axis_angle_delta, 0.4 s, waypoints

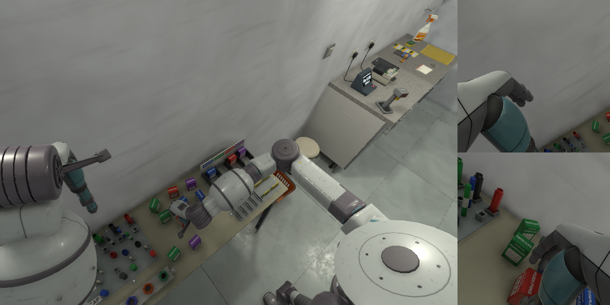R 685 201 84, 2 0 -100, 99 11 2, 61, tips 22 17 153, 34 99 155, 9 99 154. L 681 423 686, 0 0 -100, -100 0 0, 119, tips 21 14 152, 30 -130 154, 6 -130 154. Base. Camera 280 344 1197, 41 -42 -81, -63 -77 8

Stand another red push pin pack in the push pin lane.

right position: 0.0 0.0 -1.1; rotation: 0.53 -0.85 0.06 0.1; gripper: 6.1; thumb: 0.0 0.2 0.0; index: 0.0 -0.2 0.0; middle: 0.0 -0.1 0.0
left position: 0.0 0.0 0.0
base: 0.0 0.0 0.0
